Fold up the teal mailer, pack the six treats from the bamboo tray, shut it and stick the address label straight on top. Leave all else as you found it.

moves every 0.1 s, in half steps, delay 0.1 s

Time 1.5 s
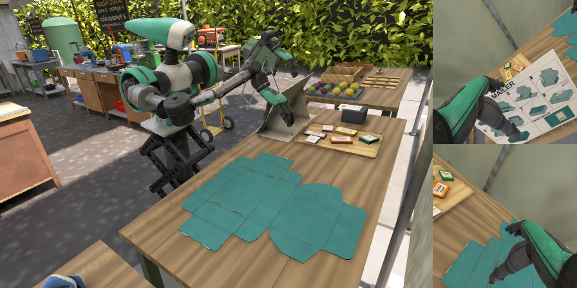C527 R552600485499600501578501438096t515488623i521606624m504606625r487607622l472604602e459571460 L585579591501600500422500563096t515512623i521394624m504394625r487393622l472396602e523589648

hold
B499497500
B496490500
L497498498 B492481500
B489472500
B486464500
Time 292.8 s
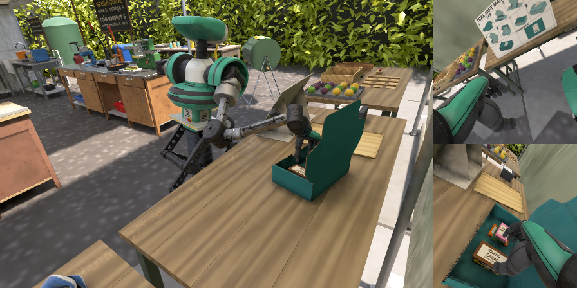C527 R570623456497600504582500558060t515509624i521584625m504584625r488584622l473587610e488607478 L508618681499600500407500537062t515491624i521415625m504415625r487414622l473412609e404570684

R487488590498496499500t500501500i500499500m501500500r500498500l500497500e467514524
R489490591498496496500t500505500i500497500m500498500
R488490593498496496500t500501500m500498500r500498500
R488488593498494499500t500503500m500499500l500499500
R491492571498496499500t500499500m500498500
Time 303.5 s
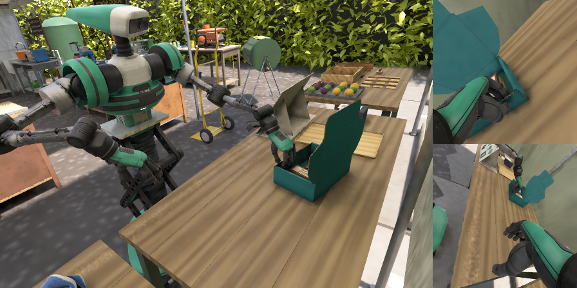C527 R430608407500600499593500536072t515504625i521590625m504591625r487591622l473591608e329565420 L551638460501600500438501579000t518456621i525444623m504443624r488443621l473442609e495589554

hold
hold
Lt501471483i492518491
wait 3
R497500501 Li493519490m501508496
hold
R500500500
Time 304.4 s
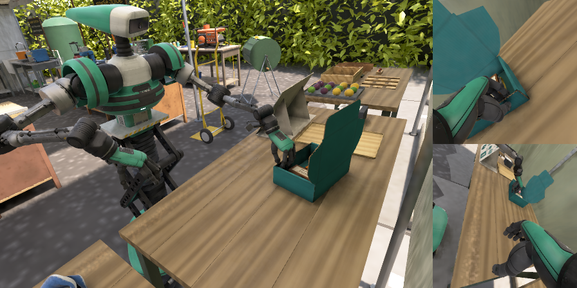C527 R430608407500600499593500536072t515504625i521590625m504591625r487591622l473591608e329564420 L551638460501600499438501579000t518456621i525444624m504444624r488444621l473443609e495589554

Li500518492
L497500501
L485498497500498500500
L468496493i492520489r500502499
L459496489500498500500
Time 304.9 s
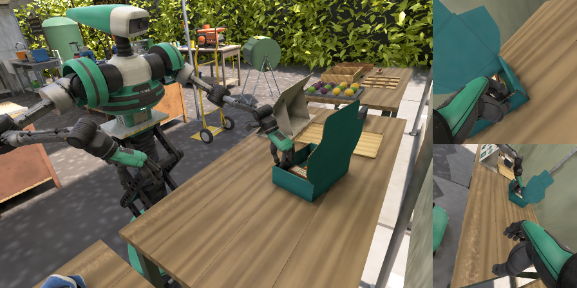C527 R430608407500600499593500536072t515504625i521590625m504591625r487591622l473591608e329565420 L550638460501600499438501578000t519457621i529445624m505444624r488444621l473443609e494590554

L450496488500496500500
L441496487i499518491
L435498485502496501500
L434498484502496501500e490512501
L432498483500496500500t507470483i503520492m500511495r500501500l500502500e490512501
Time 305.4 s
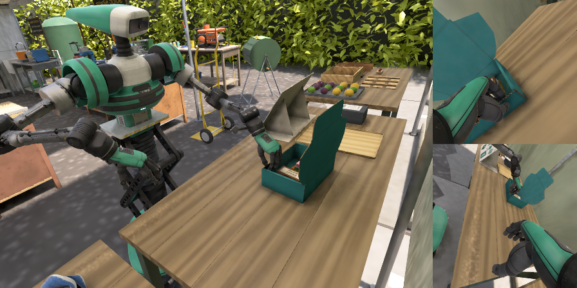C527 R430608407500600499593500536072t515504625i521590625m504591625r487591622l473591608e329565420 L536637457501600500435501576000t514456621i517444624m505444624r488445621l473443609e491594556

L432496483500494500500
L429498484
L431498485502496501500t506471483i504521491r500503499
L432498483502496501500
L432498483502496501500
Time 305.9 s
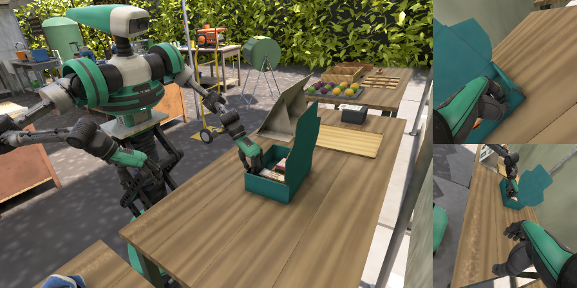C527 R430608407500600499593500536072t515504625i521590625m504591625r487591622l473591608e329565420 L517637453501600499432501573000t515455621i516443625m504445624r488446620l473445609e487598555

L432498483500496500500
L431498485500494500500i504522490m501509495r500502499
L431498485
L432498483502496501500t505470483i503523489m501510495l500501500
L431500485502496501500
